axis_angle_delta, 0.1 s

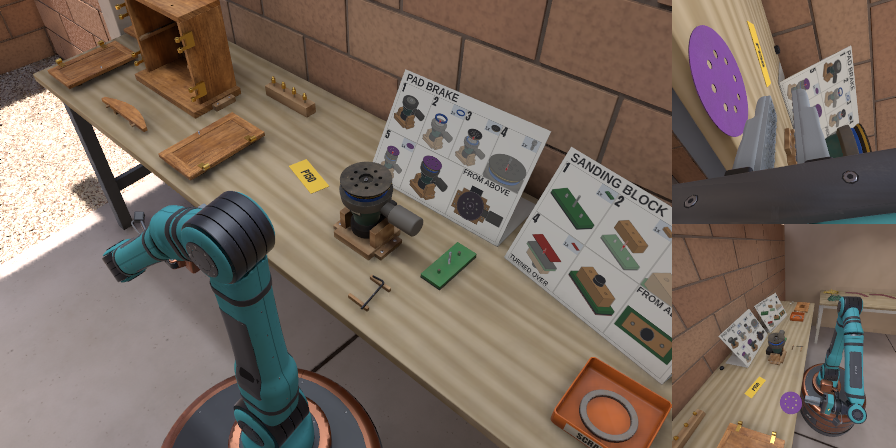R 288 383 69, 99 -15 -1, 0 -5 100, 15. Base. Camera -327 -559 1084, 54 45 -71, 60 -80 -5

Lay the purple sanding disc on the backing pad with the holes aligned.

position: 0.0 0.3 0.0; rotation: -0.92 -0.09 0.39 3.5
base: 0.0 0.0 0.0
